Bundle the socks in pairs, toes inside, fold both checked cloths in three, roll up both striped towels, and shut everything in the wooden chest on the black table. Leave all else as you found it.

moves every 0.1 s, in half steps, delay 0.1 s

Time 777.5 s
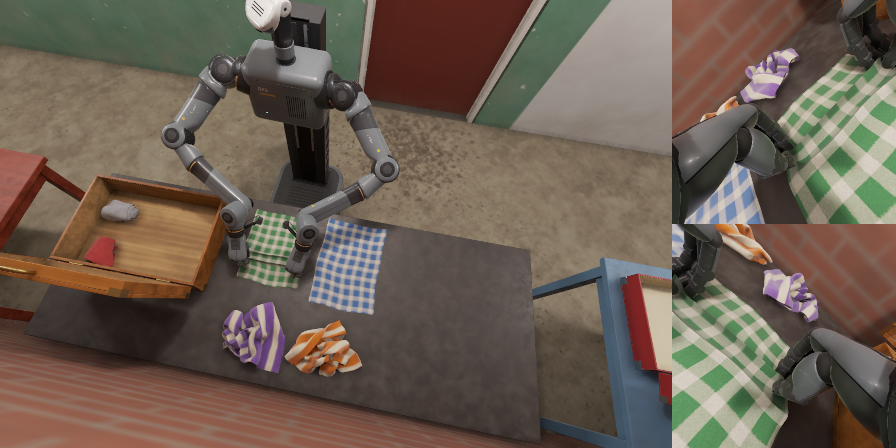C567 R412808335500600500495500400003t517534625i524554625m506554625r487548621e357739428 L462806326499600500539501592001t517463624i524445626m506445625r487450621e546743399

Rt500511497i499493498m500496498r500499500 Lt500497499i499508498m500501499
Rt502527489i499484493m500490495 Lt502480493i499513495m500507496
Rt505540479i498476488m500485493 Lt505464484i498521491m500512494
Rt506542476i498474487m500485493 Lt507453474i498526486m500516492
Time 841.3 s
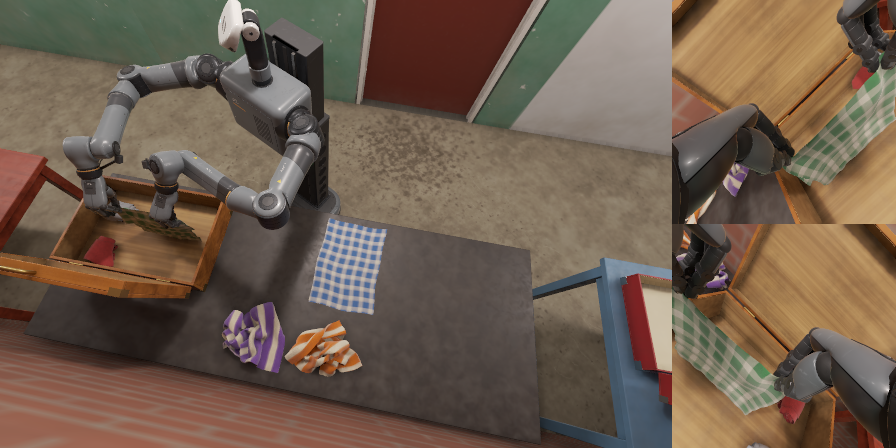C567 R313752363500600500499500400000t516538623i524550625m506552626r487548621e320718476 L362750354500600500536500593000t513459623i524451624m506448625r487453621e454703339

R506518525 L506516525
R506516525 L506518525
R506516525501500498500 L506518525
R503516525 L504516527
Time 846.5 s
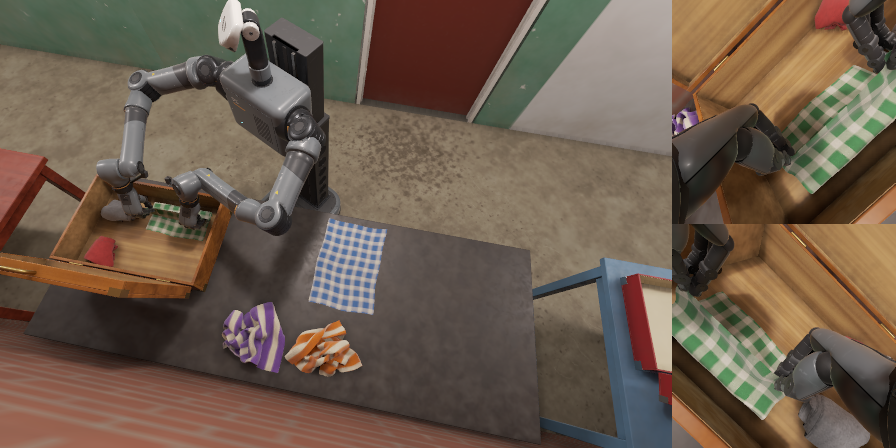C567 R316792380506595532500532405000t516538623i524551625m506552626r487548621e322729475 L364791370506595531534468588000t513458623i524451624m506448625r487453621e454724341

R497516482511500499500 L498516480511500499500
R498516480511500499500 L497516482510500497500
R498516480511500499500 L497516482510500497500
R498516480511500499500 L497516482511500499500
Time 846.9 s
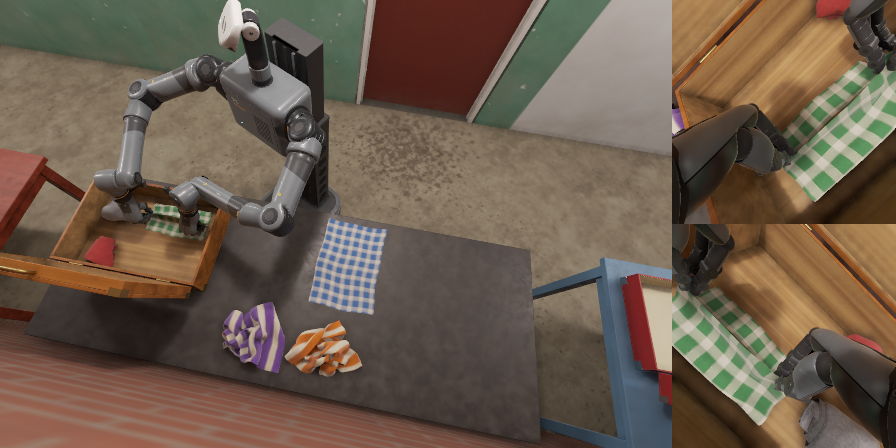C567 R315796377507591540501540408000t516539623i524551625m506552626r487548621e324731466 L363794366508591540534460585000t513458623i524451624m506448625r487453621e455726341

R497516482511500499500 L497516482511500499500t510461477
R498516480511500499500 L497516482512500497500
R498516480511500499500 L497516482512500497500e497500500
R498516480511500499500 L498516480511498499500
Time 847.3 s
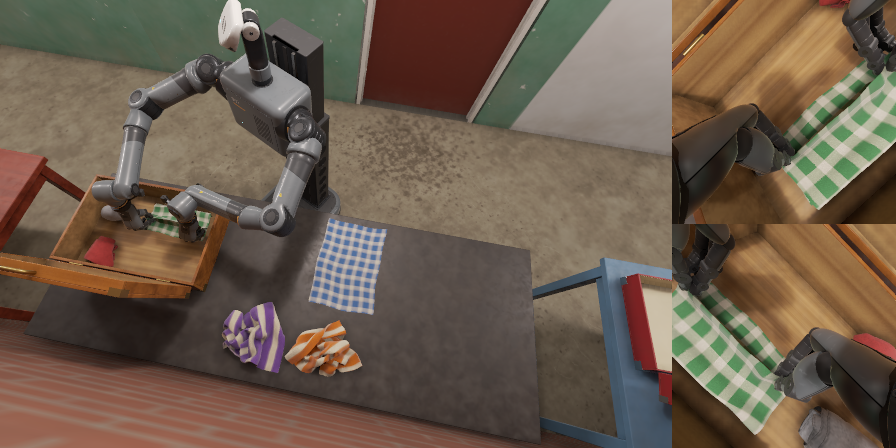C567 R314799373509588548501548412000t516539623i524551625m506552626r487548621e326732456 L362798362509587548533452581000t513458623i524451624m506448626r487453621e455727341

R498518480512500497500 L498516480510498497500
R498518480511500499500 L498516480510500497500
R498516483510500497500 L497514482511500499500
R499510492506500499500 L499510489
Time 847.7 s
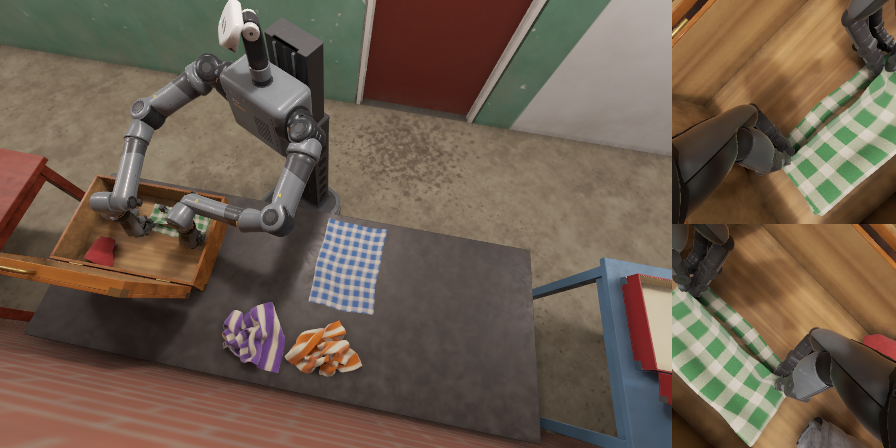C567 R314803369510583555502555417000t516539623i524551625m506552626r487548621e331733445 L362801358510583555532445577000t513458623i524451624m506448626r487453621e455728342

hold
hold
R499498502 L500498503
hold
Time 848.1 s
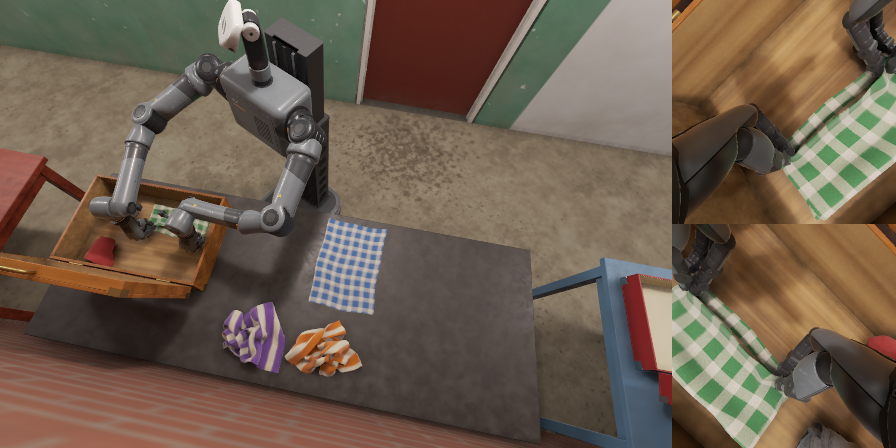C567 R314803368510582556502556417000t516539623i524551625m506552626r487548621e332733444 L362802357510582556532444576000t513458623i524451624m506448626r487453621e455729342

hold
R501500496 L500500497
R499500494 L499502494
R499500492 L498502493
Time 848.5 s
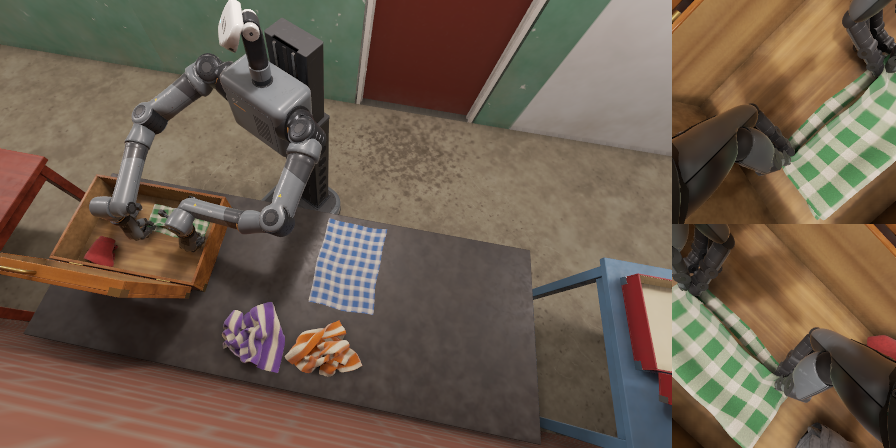C567 R313803368510582556502556417000t516539623i524551625m506552626r487548621e332733444 L362802357510582556532444576000t513458623i524451624m506448626r487453621e455729342

R499502492 L499502494
L500500497
hold
hold
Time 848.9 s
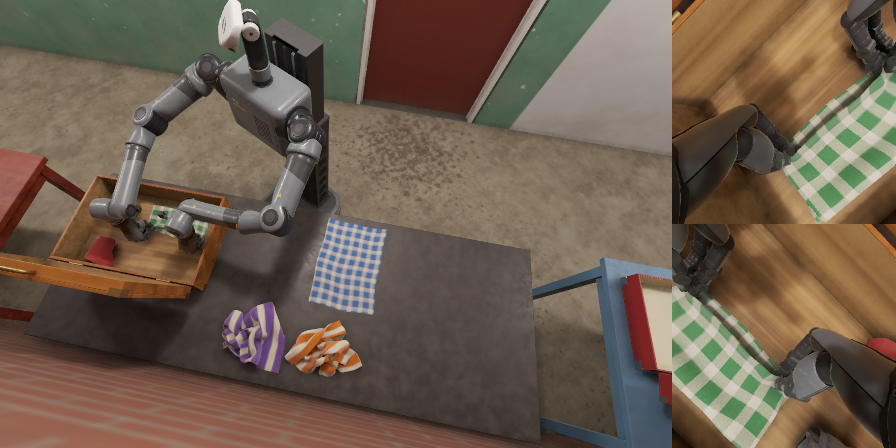C567 R313804366510582556502556417000t516539623i524551625m506552626r487548621e333733442 L361803356510582556532444576000t513458623i524451624m506448626r487453621e455729342

R500498500497500500500 L501498498496500499500i498524487
R498496499492500501500t505530485i499482491m500491494r500504501 L500498497492500501500t508472485i499515492m500509494r500496500
R498496499489500501500t502509496i500499498m500503498r499511501 L498496499490500503500t505494497i500497500m500497498r499489501
R501496498489500501500t501493500i501512500m500511499r499516500 L500496500490500503500t504510500i501491499m500489499r499486501
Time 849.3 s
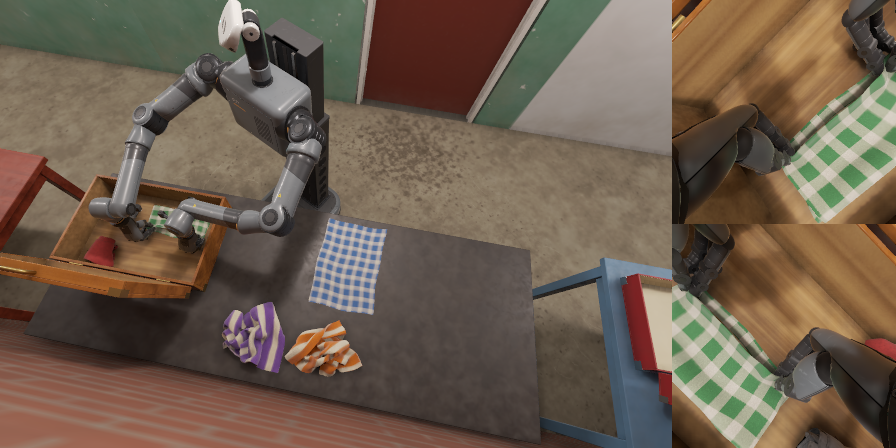C567 R313803366510584553502553415000t516539623i524552625m506553626r487549621e331733445 L361802355510584553532447578000t513458623i524451624m506447625r487451621e455728342

R501498498490500503500t501489501i501513499m500511499r499513500 L500496497489500501500t504514501i501485500m500489499r499490500
R500496497490500503500t501487501i501513499m500509500 L500498497489500501500t505515502i501485500m500491500r499492499
R498498499490500503500t500493501i501506500m500504500 L498498499490500503500t502508501i501490501m500497500
R500498497489500501500t500498500i500501500m500500501 L500496497490500503500t500502500i500498500
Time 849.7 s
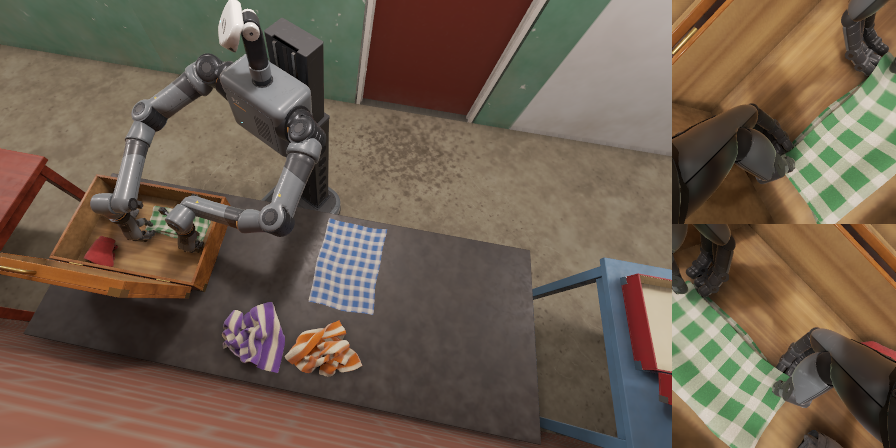C567 R313803365508588546501547412020t517529623i525565624m506565624r486564621e329734450 L361802355509588546533454582019t517471624i525435624m506435624r486438621e455728342

R498496493488500503500t500501500i500498500m500499500 L498496493488500503500t499499500
R497496488485500503500i500498500 L499498489485500503500i500502500
R498500486485500503500 L498498486485500503500
R496498486485500503500 L498498483483500502500
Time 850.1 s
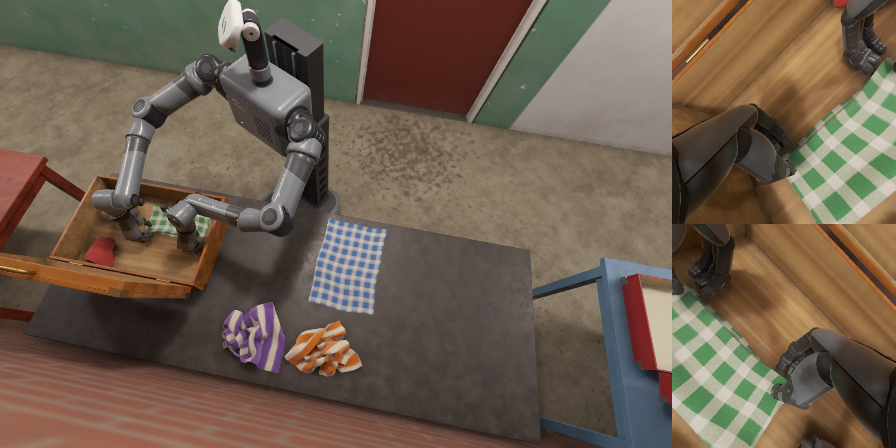C567 R313803363506593537501537407019t517529624i525564624m506564625r486564621e328735453 L361801353507593537534463586019t517471624i525435624m506436624r486436621e455727342

R497498488483500502500e495500516 L497498485483500502500
R497498488483500502500 L497500488485500503500
R498498486485500503500 L497498488485500503500
R497494485485500503500 L498496486485500503500
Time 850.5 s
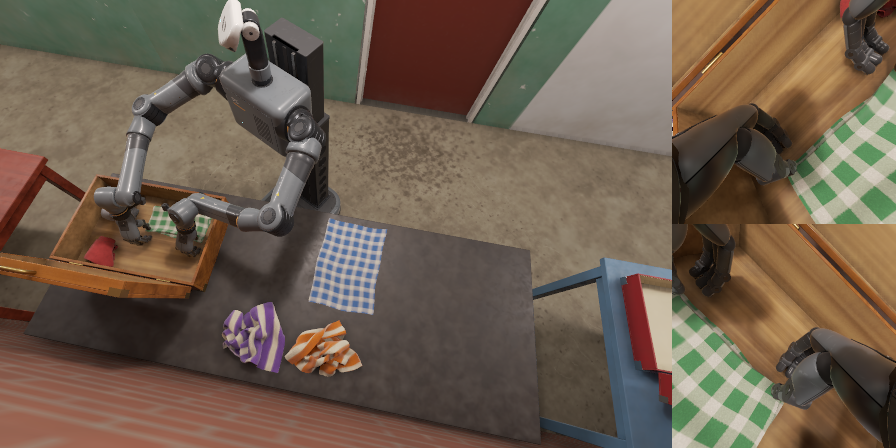C567 R312802360505596526500526403019t517529624i525564624m506564625r486564621e328735456 L360801349505596526534474590019t517471624i525436625m506436624r486436621e454726342

R497484485483500502500 L497484485485500503500
R497472485483500502500 L498472483485500503500
R497466482483500505500 L497466482482500503500e499478494
R497462485485502503500 L498464483485500503500e497476495
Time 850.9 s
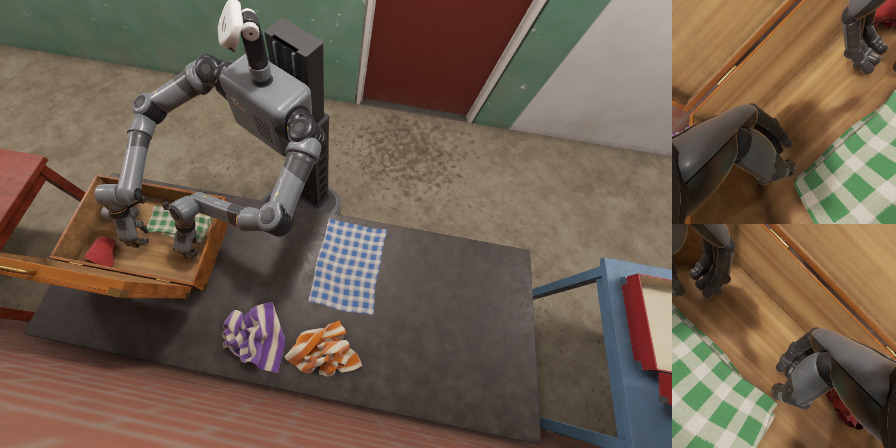C567 R311798356503599514500514401019t517529624i525564624m506564625r486564621e327735459 L359797345503599514535486593019t517471624i525436625m506436624r486436621e454724341

R499452489489500501500 L499452489489500501500
R499438494492500501500 L498438496492500501500
R500430497493500502500 L498430499494500501500
R500430500494500501500 L500430497494500501500
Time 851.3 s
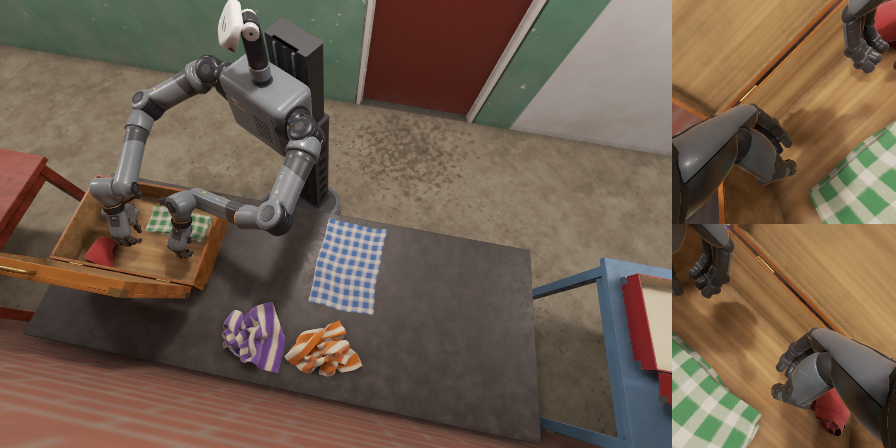C567 R311787353501600506499506400019t517529624i525564624m506564625r486564621e325732462 L359786343501600506535494594019t517471624i525436625m506436624r486436621e455718340

R500428500494500501500 L498430499494502501500e505460494
R501432498494500501500e490470510 L500432497494500501500
R498432499496500502500 L498430499494500501500
R498434499496500502500 L500434500494500501500
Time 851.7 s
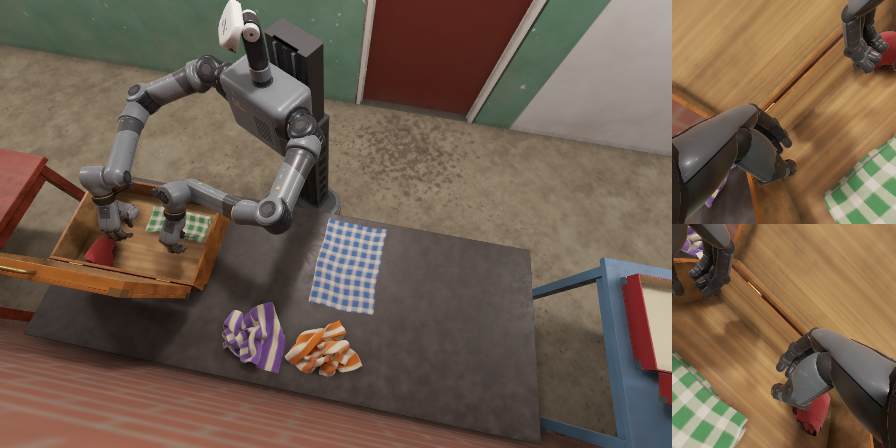C567 R311772353500600502499502400019t517529624i525564624m506564625r486564621e323726464 L359771342500600502535498594019t517471624i525436625m506436624r486436621e455710339

R502460501497500500500 L501460498
hold
hold
hold
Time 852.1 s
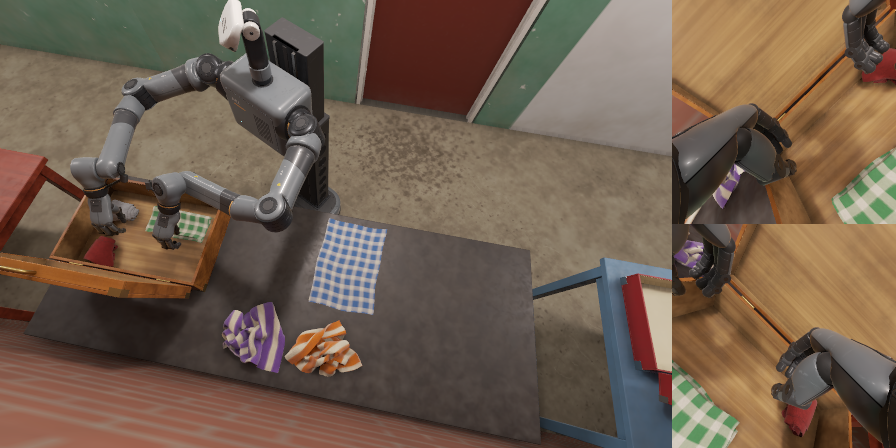C567 R311765353499600500499500400019t517529624i525564624m506564625r486564621e322725465 L359764342500600500535500594019t517471624i525436625m506436624r486436621e456708339

hold
hold
hold
R501500498
hold
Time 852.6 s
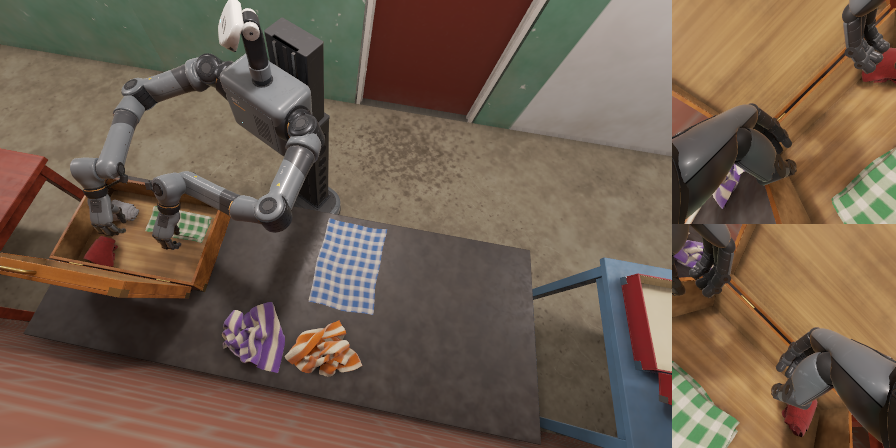C567 R311765352500600500499500400019t517529624i525564624m506564625r486564621e322725465 L359764342500600500535500594019t517471624i525436625m506436624r486436621e455708339

hold
hold
R521498509500512500500t500494500i501506500m500506500r499506500 L511498493500512500500t500505500i501494500m500494500r499494500
R540498517500524500500t500488500i501512500m500512500r499511500 L520498485500524500500t500511500i501489500m500489500r499489500
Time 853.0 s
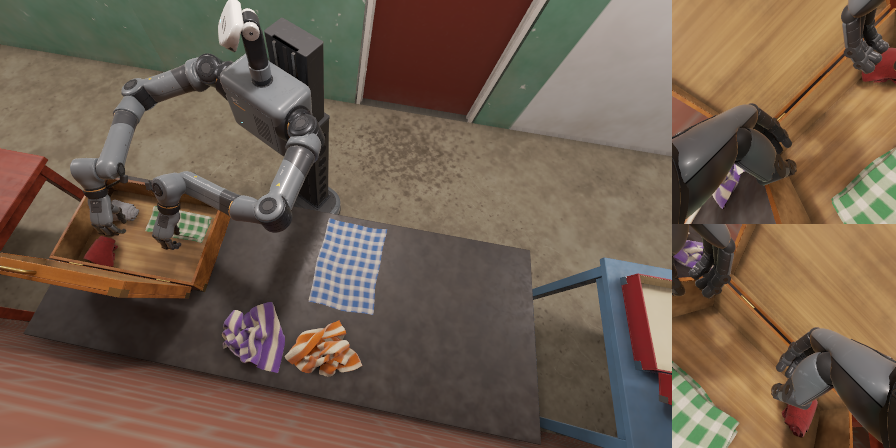C567 R312765353500600500496500400021t517528624i525565624m506565625r486565621e322725466 L359764341500600500538500592020t517472624i525435625m506435624r486435621e457708338

R551496520500528500500t500486500i501514500m500514500r499511500 L525496481500528500500t500514500i501486500m500486500r499488500
R552496518500528500500r499510500 L525496481500528500500r499490500
R549498519500528500500 L523498480502528501500
R546500519500528500500 L521500481502528501500
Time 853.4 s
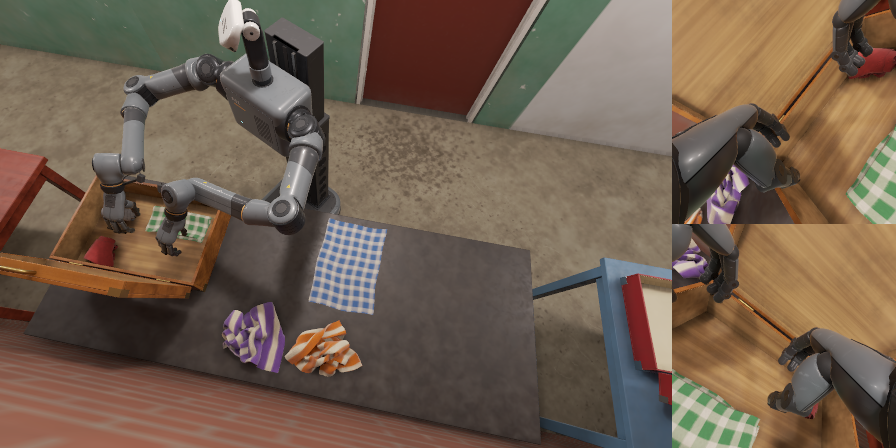C567 R323764357499600500475500403047t517515624i526579625m506579625r485578621e322727470 L364763337500600500557500582047t517485624i526421625m506421624r485422621e468707336

R546500519501526498500 L522498482500528500500
R549500519501526498500 L522496482500528500500
R550498517500528500500 L523498480500526500500
R548498517500528500500 L523498480500526500500
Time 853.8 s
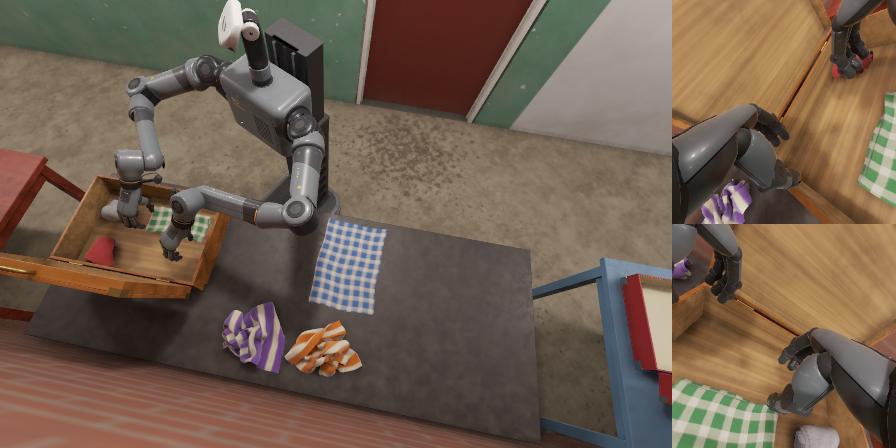C567 R333764361499600500456499410048t517515624i526579625m506579625r485579621e323729471 L369763333500600500572500569048t517485624i526421625m506421624r485421621e477706336

R548500517501528498500e503506487 L523498480500528500500
R549500519501528498500 L522498482502528501500
R549498519500528500500 L522498482502528501500
R549498519500528500500 L522498482500528500500e532480505
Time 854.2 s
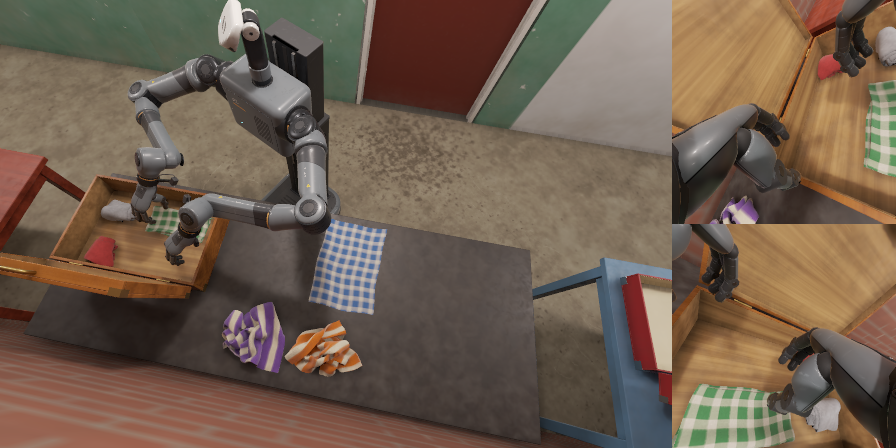C567 R344764365500600499438499422048t517515624i526579625m506579625r485579621e324732468 L374763329500600500585500552048t517485624i526421625m506421624r485421621e486704336

R548498517501528498500 L522498482500528500500e529480505
R543498516503524500500 L519496482500524500500
R527498511502514501500 L513498487500514500500
R509500505500506500500 L505500497500506500500
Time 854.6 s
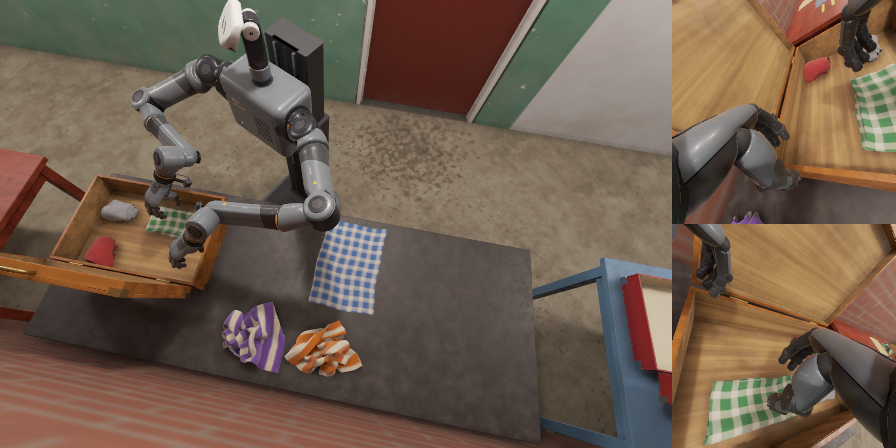C567 R352763368499600500425499433048t517515624i526579625m506579625r485579621e326734462 L378762326500600500593500537048t517485624i526421625m506421624r485421621e491701337

hold
hold
R500500500
hold
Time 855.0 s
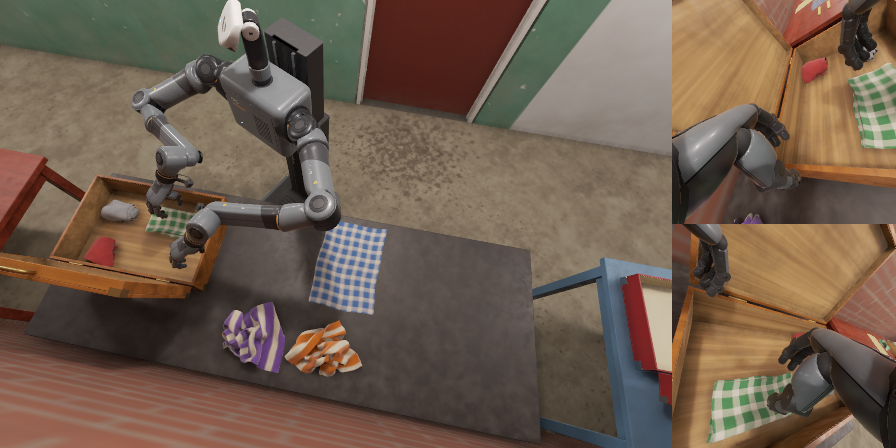C567 R352764369500600500425500434048t517515624i526579625m506579625r485579621e326734462 L378762326500600500593500536048t517485624i526421625m506421624r485421621e491701337

L501500498
hold
L502500501
L502500501
hold
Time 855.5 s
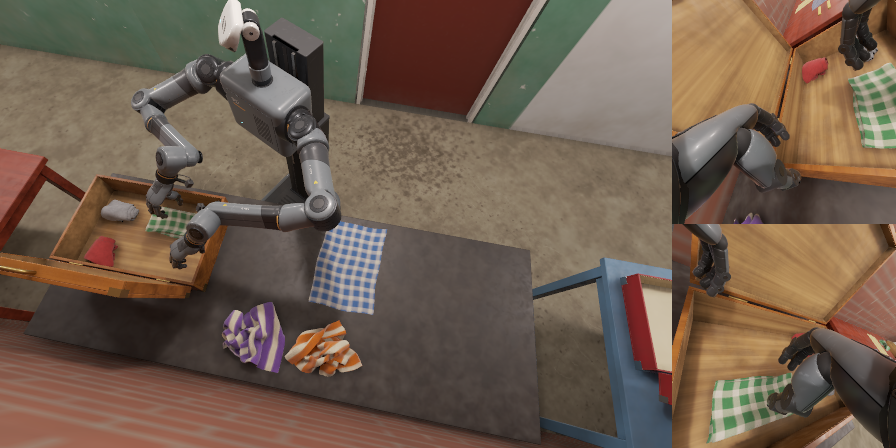C567 R352763369500600500425500434048t517515624i526579625m506579625r485579621e326734462 L378762326500600500593500536048t517485624i526421625m506421624r485421621e491701337

hold
B500500503
B500500510
B500500520
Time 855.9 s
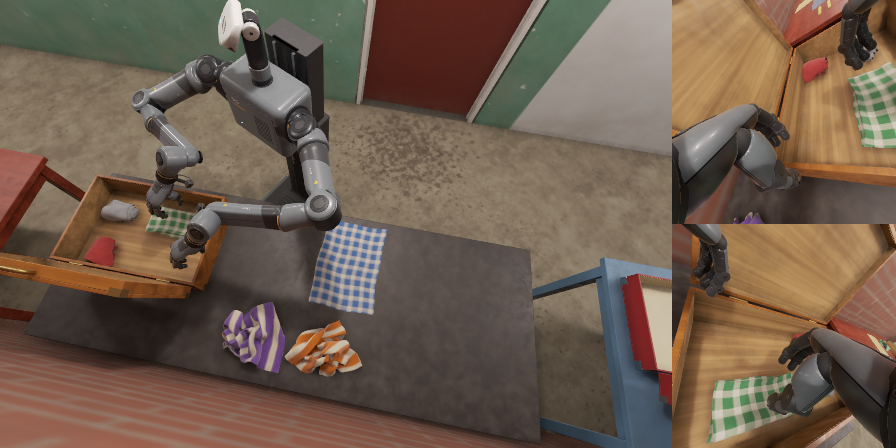C567 R353764368500600500426500433048t517515624i526579625m506579625r485579621e326734461 L379762325500600500593500537048t517485624i526421625m506421624r485421621e492701338

B500500532
R504498498 L504500498 B500500542
B500500551
B500500558
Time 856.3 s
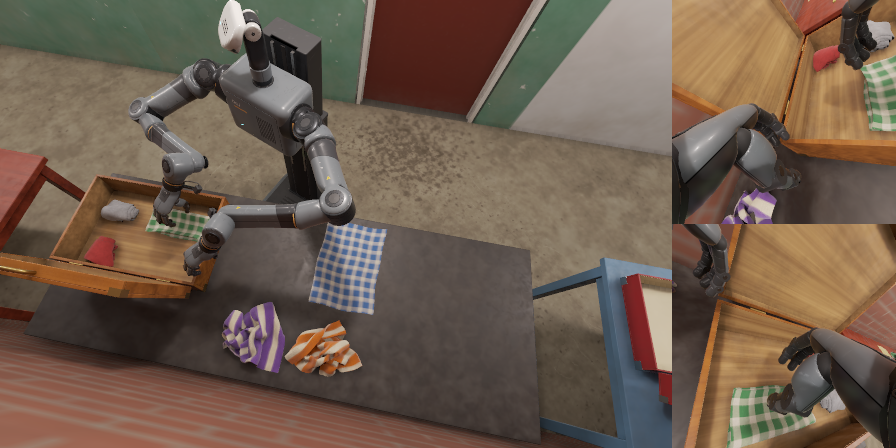C567 R364763357500600500434500425048t517515624i526579625m506579625r485579621e326734447 L396762318500600500588500548048t517485624i526421625m506421624r485421621e506701344

R501500498 B500500565
L503500500 B500500571
R503500500 B500500575
B500500579
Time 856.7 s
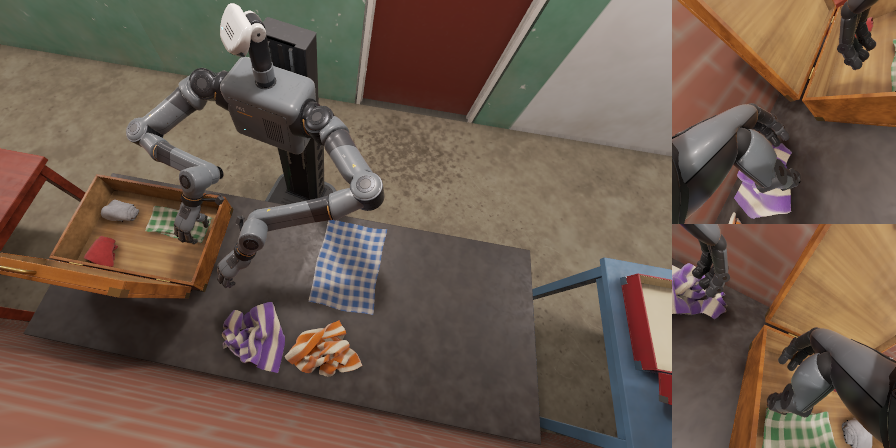C567 R388763342500600500451500413048t517515624i526579625m506579625r485579621e332734422 L426762310500600500576500565048t517485624i526421625m506421624r485421621e529701358

B500500581
R500500500500498500500 L500498500500498500500 B500500582
B500500580
B500500577
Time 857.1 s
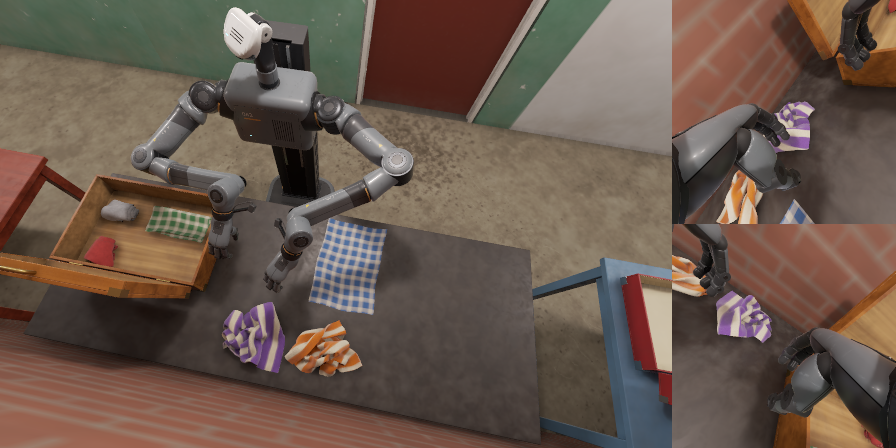C567 R418764330500600500474500404048t517515624i526579625m506579625r485579621e344734395 L463762309500600500558500582048t517485624i526421625m506421624r485421621e551701380

R499498502 B500500574
B500500569
L499500502 B500500564
R499500502 L499500502 B500500555
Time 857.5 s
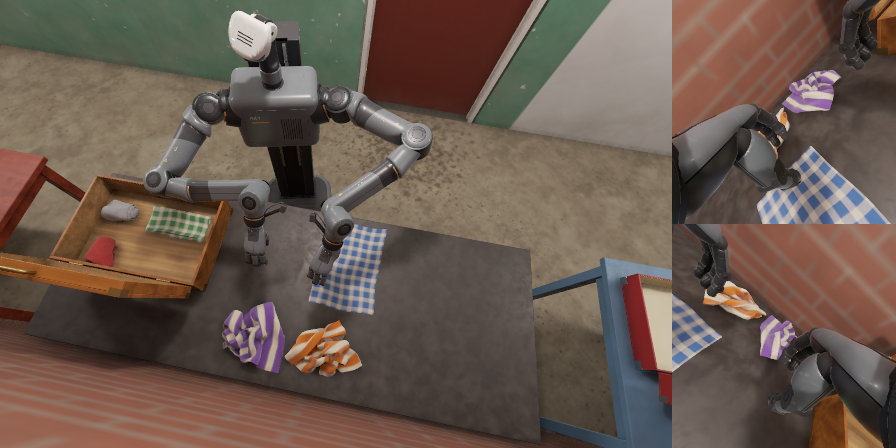C567 R445763327500600500494500400048t517515624i526579625m506579625r485579621e360734374 L494762315500600500540500592048t517485624i526421625m506421624r485421621e566701403

B500500546
B500500537
R497500500 L496498499 B500500528
R497500500500502500500 B500500517
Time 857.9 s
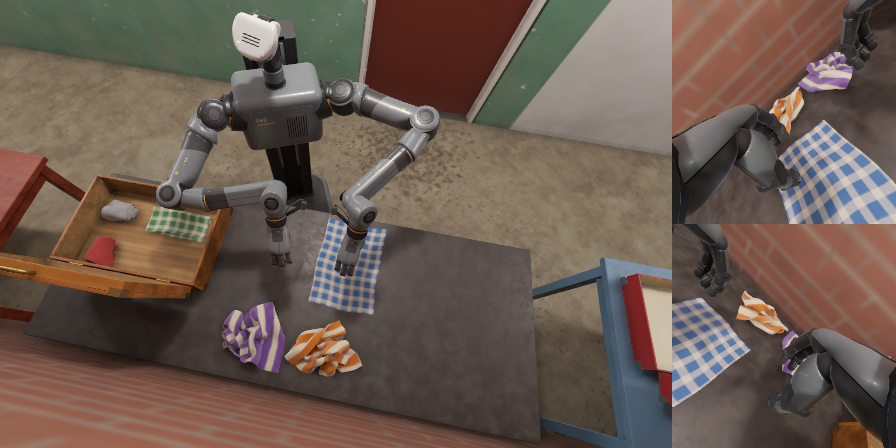C567 R461763328500600500506500400048t517515624i526579625m506579625r485579621e371734365 L511762322500600500529500596048t517485624i526421625m506421624r485421621e571701417

R496500499 L496500499500502500500 B500500507
hold
hold
hold
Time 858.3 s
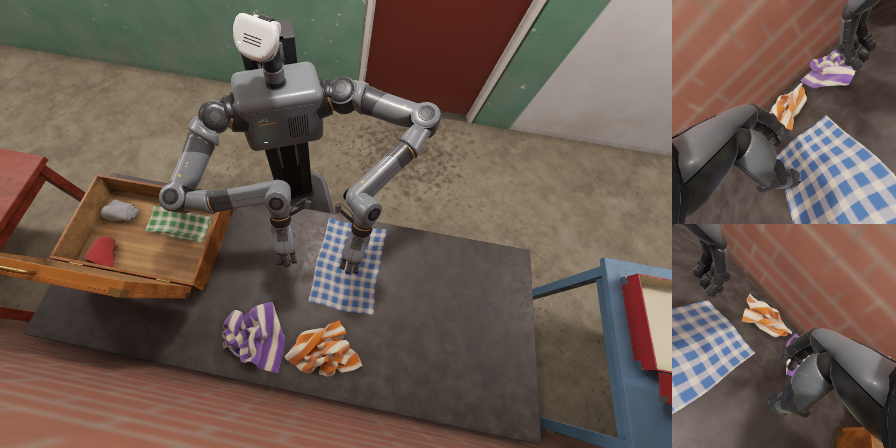C567 R462763328500600500507500400048t517515624i526579625m506579625r485579621e372734364 L512762322500600500528500596048t517485624i526421625m506421624r485421621e572701419

hold
R526512500500502500500 L524512496500502500500
R550524501500506500500 L547524492500506500500
R563530501500506500500 L561530490500506500500
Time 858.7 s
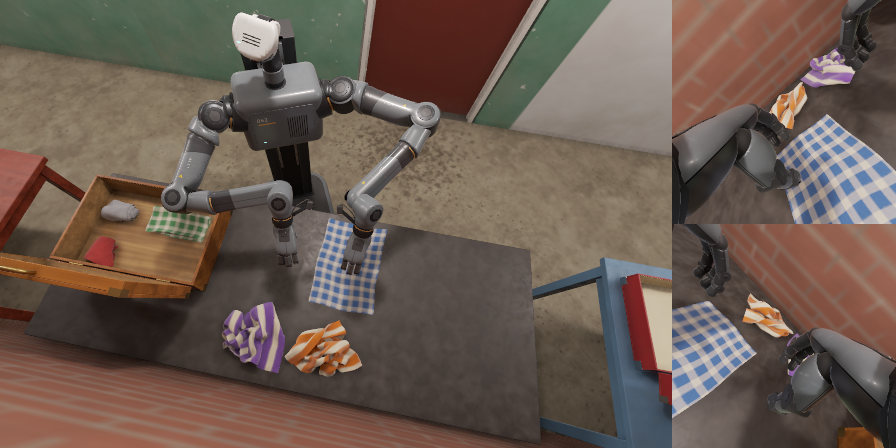C567 R467766328500600500504500400048t517515624i526579625m506579625r485579621e377736362 L516765321500600500530500595048t517485624i526421625m506421624r485421621e572701420

R563528501500506500500 L563530489500506500500
R558528500500506500500 L559528490500506500500
R558528500500506500500 L554528490500506500500
R558528500500506500500 L556526488500506500500
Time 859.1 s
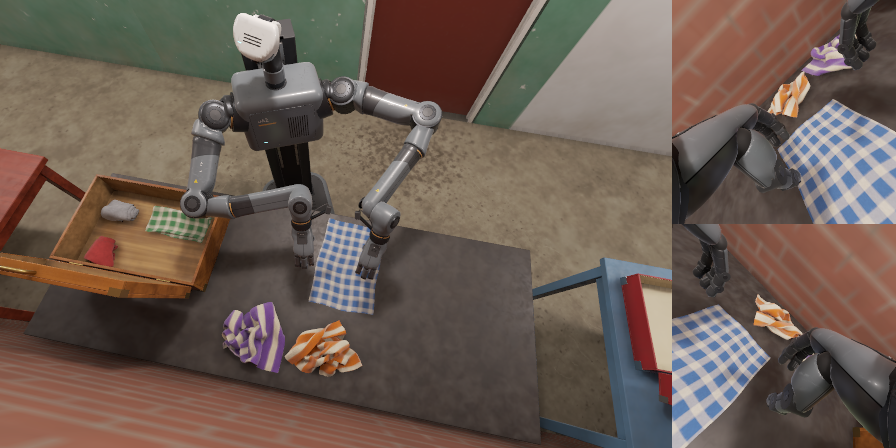C567 R480772328499600500500500400048t517515624i526579625m506579625r485579621e391739360 L529771319500600500535500594048t517485624i526421625m506421624r485421621e574703422

R556526501498506499500e554504497 L554526490500506500500
R534518502 L535516495
L511504499
R499498502501500498500
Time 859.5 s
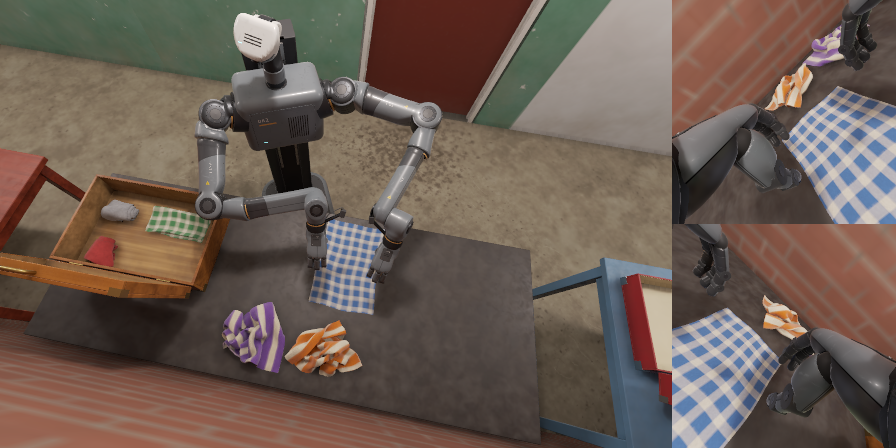C567 R488776328499600500497500400048t517515624i526579625m506579625r485579621e398740360 L537775318500600500537500593048t517485624i526421625m506421624r485421621e574704423

hold
hold
hold
hold
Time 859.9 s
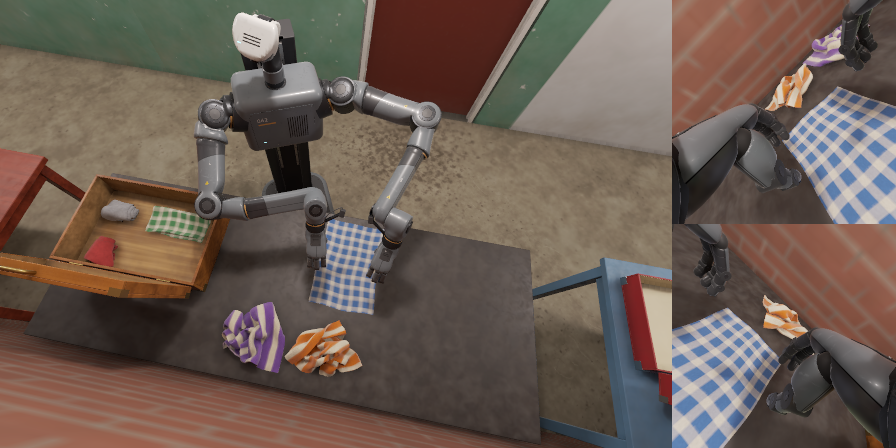C567 R488776328500600500497500400048t517515624i526579625m506579625r485579621e398740360 L537775318500600500537500593048t517485624i526421625m506421624r485421621e574704423

R499522494 L498522496
R499544489 L496544492
R500556487 L497556488
R502554488 L500552487e491520480
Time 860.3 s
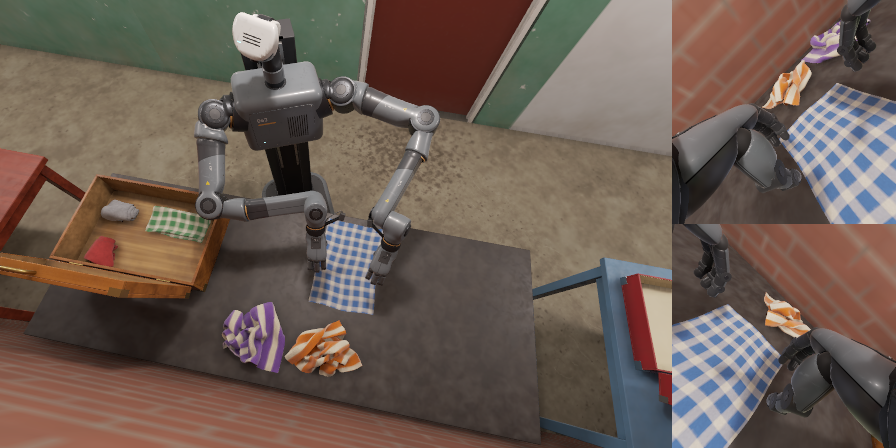C567 R488783326500600500497500400048t517515624i526579625m506579625r485579621e398742361 L536782316500600500537500593048t517485624i526421625m506421624r485421621e573708420

R502552488 L499552489e489520478
R499552489 L497550490500500500500
R499554489e503510505 L497554490
R502554488 L499552489
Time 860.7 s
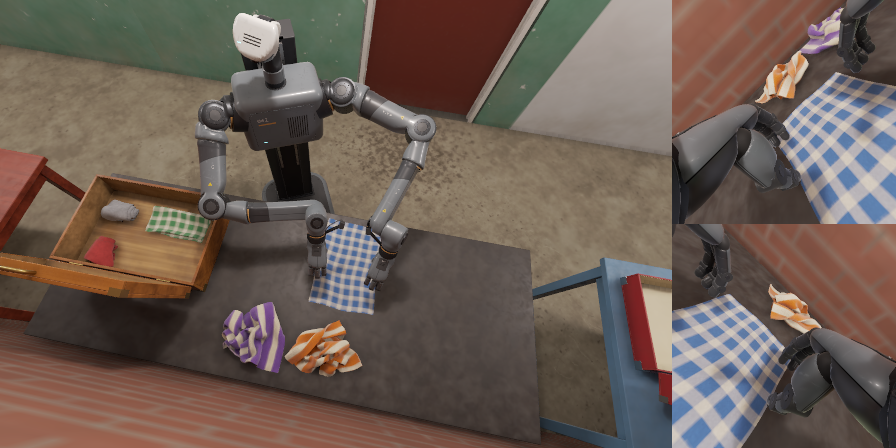C567 R488795324499600500497500400048t517515624i526579625m506579625r485579621e398745363 L536793314500600501537500593048t517485624i526421625m506421624r485421621e570713416

R502552488 L499552489
R500548490 L499548492
R501530493 L498530493
hold
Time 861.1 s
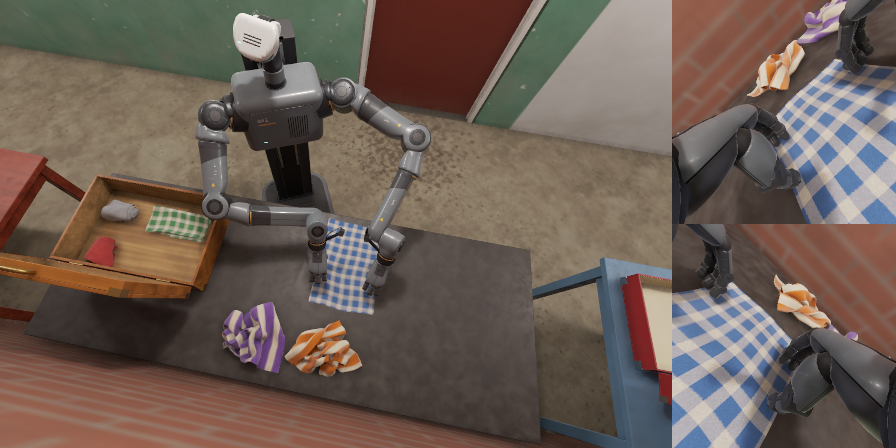C567 R488805321500600500497500400048t517515624i526579625m506579625r485579621e400748364 L536803312500600501537500593048t517485624i526421625m506421624r485421621e568718412

R499500502
hold
hold
hold
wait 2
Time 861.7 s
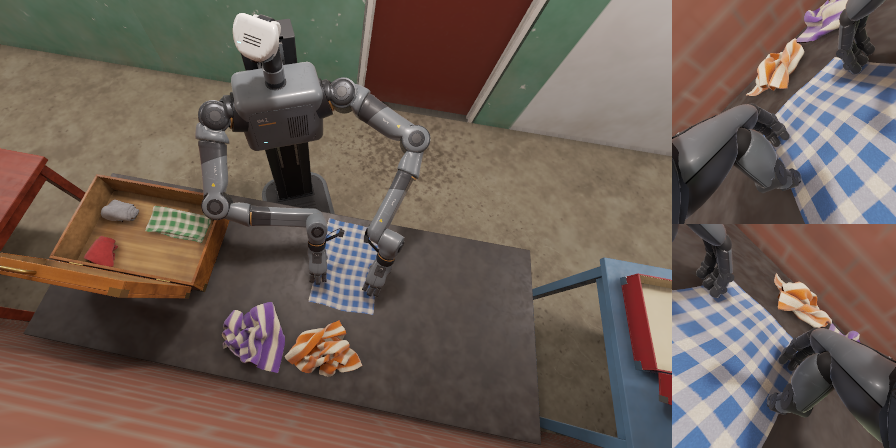C567 R488805322500600500497500400048t517515624i526579625m506579625r485579621e399748364 L536803311500600500537500593048t517485624i526421625m506421624r485421621e568718412

L500498500
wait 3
R500506500 L500506500
R500512500 L500512500
R500514500 L500514500
R500514500 L500514500
